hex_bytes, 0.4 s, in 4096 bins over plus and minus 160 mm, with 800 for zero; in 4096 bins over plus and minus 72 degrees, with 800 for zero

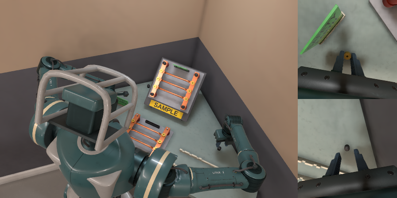R 394 1118 601, 0 100 1, 99 0 14, 36. L -186 1153 826, 1 100 1, 6 1 -100, 19. Base. Camera 1178, 1 78 62, 100 -2 0

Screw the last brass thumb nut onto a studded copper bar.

800800800800800800AC98E4A5B5FF8087FF4FBFFF800800800
